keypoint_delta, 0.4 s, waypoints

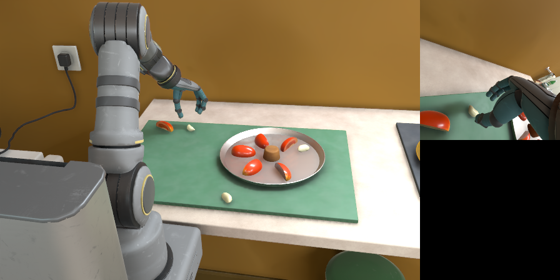R -83 510 1017, 0 100 0, 88 0 48, 39, tips 13 13 105, 17 65 105, 4 65 105. Base. Camera 1461, -3 51 86, 100 5 0

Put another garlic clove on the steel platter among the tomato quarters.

R501530499509501505491501494t500506500i500494500m500494500 B500500500
